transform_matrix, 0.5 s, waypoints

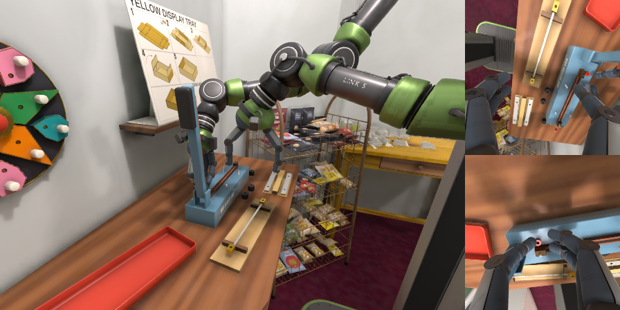R 567 109 87, 0 0 -100, -8 -100 0, 18, tips 0 -18 146, 12 17 147, -12 17 146. L 425 108 167, 0 0 -100, 99 13 0, 101, tips 0 59 146, 12 -58 147, -12 -58 147. Base. Camera 296 620 382, 31 -88 -35, -94 -34 2
right matrix: 0.997 -0.083 -0.002 0.567 -0.083 -0.997 0.000 0.109 -0.002 0.000 -1.000 0.087; gripper: 0.018; thumb: 0.000 -0.018 0.146; index: 0.012 0.017 0.147; middle: -0.012 0.017 0.146
left matrix: -0.130 0.992 0.003 0.425 0.992 0.130 -0.001 0.108 -0.001 0.003 -1.000 0.167; gripper: 0.101; thumb: 0.000 0.059 0.146; index: 0.012 -0.058 0.147; middle: -0.012 -0.058 0.147
base: 0.000 0.000 0.000

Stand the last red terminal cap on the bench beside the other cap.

right matrix: 0.996 -0.091 -0.003 0.568 -0.091 -0.996 0.000 0.115 -0.003 0.000 -1.000 0.074; thumb: 0.000 -0.019 0.146; middle: -0.012 0.017 0.147
left gripper: 0.100
